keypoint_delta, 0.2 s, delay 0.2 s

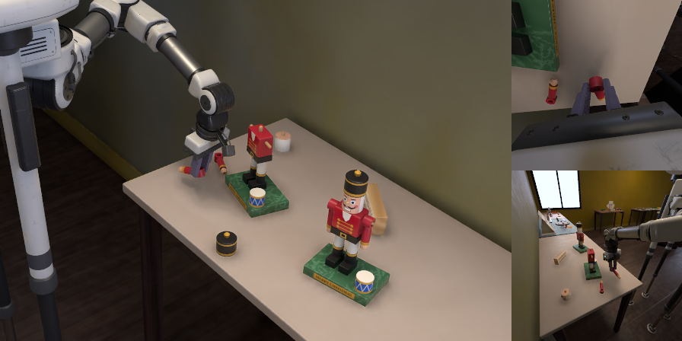R -83 1014 1489, -18 98 13, -64 -1 -77, 24. Base. Camera 1080, 3 56 83, 100 -6 0

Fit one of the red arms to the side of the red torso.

R497439599584488375607488417 B500500500
